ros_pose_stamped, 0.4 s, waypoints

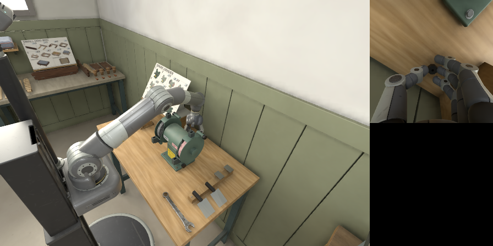R 745 104 47, 1 0 -100, -62 79 0, 19, tips 0 -19 174, 30 15 176, 0 23 178, -30 15 177. Base. Camera 34 -645 882, 52 62 -58, 79 -61 5
pose: {position: {x: 0.7447, y: 0.1041, z: 0.0470}, orientation: {x: -0.328, y: 0.945, z: -0.002, w: 0.002}}
gripper: {position: 0.0190}
thumb: {thumb_x: 0.0000, thumb_y: -0.0189, thumb_z: 0.1743}
index: {index_x: 0.0303, index_y: 0.0150, index_z: 0.1762}
middle: {middle_x: 0.0000, middle_y: 0.0234, middle_z: 0.1782}
ring: {ring_x: -0.0303, ring_y: 0.0150, ring_z: 0.1765}
base: {forward: 0.0000, left: 0.0000, turn_left: 0.000}

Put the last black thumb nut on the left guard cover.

pose: {position: {x: 0.7530, y: 0.0713, z: 0.1334}, orientation: {x: -0.386, y: 0.922, z: -0.035, w: 0.002}}
gripper: {position: 0.0049}
thumb: {thumb_x: 0.0000, thumb_y: -0.0131, thumb_z: 0.1720}
index: {index_x: 0.0303, index_y: 0.0163, index_z: 0.1760}
middle: {middle_x: 0.0000, middle_y: 0.0141, middle_z: 0.1756}
ring: {ring_x: -0.0303, ring_y: 0.0152, ring_z: 0.1762}
base: {forward: 0.0002, left: 0.0000, turn_left: 0.000}
